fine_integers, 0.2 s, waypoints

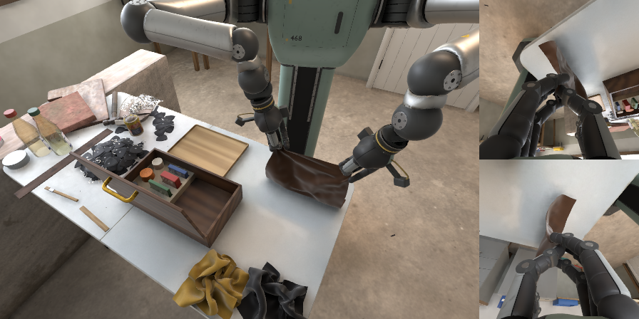R 420 -62 177, 1 33 -94, -99 -12 -5, 0, tips 0 0 141, 23 -5 143, 0 14 149, -23 -8 143. L 502 132 197, -22 -24 -95, 61 -79 6, 0, tips 0 3 144, 23 7 143, 0 -11 150, -23 7 143. Base. Camera 978 -32 729, -65 -18 -74, -22 97 -4
41973,-6171,17730,-21501,18932,3198,0,0,36,14145,2303,-457,14324,0,1407,14920,-2303,-808,14280,50156,13182,19735,27962,9475,-4291,0,0,301,14444,2303,670,14335,0,-1107,15022,-2303,724,14264,0,0,0

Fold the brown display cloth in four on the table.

43565,-6841,16297,-21588,18906,2808,0,0,779,13726,2303,-476,14297,0,-182,14313,-2303,-832,14246,51897,12457,18204,27854,9521,-3898,55,0,-1028,13728,2303,659,14345,0,839,14236,-2303,691,14283,-3,-2,1
